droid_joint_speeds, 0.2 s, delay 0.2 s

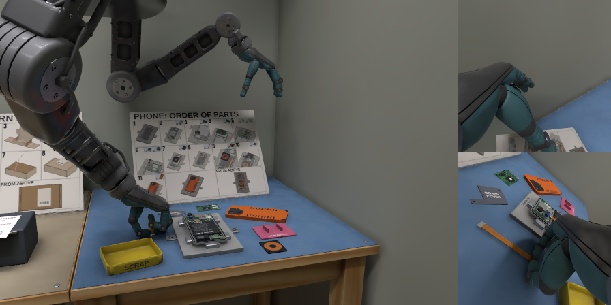R joints -33 12 -62 84 -73 -59 97, 48 11 -3, 4 -3 -100, 100 2 3, 0, tips 18 34 107, 19 55 108, 7 44 66, -10 42 58. L joints -11 19 -8 139 6 -89 20, 402 220 328, 0 0 -100, -100 0 0, 96, tips 15 12 123, 21 -106 124, 4 -106 125, -13 -107 122. Torso joints 589. Base. Camera -24 -805 368, 30 93 -20, 95 -30 1

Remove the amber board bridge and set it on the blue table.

[0.00, 0.00, 0.00, 0.00, 0.00, 0.00, 0.00, 0.98, 0.000, -0.023, 0.005, -0.004, 0.022, 0.007, 0.000, 0.000, 0.000, 0.000, 0.000, 0.000, 0.00, 0.00, 0.00, 0.00, 0.00, 0.00, 0.00, 0.00, 0.000, 0.000, 0.000, 0.000, 0.000, 0.000, 0.000, 0.000, 0.000, 0.000, 0.000, 0.000, -0.001, 0.000, 0.000, 0.00]
